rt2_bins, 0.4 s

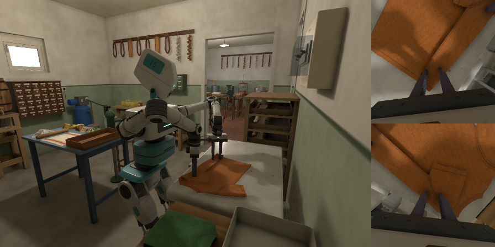R 358 -62 867, 0 0 -100, 43 -90 0, 36. L 403 185 867, 0 0 -100, -82 -58 0, 34. Base. Camera 764 -909 1388, -46 85 -24, 88 48 -1

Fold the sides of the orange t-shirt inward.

0 133 127 141 128 128 167 190 129 128 137 128 128 119 187 128 128 128
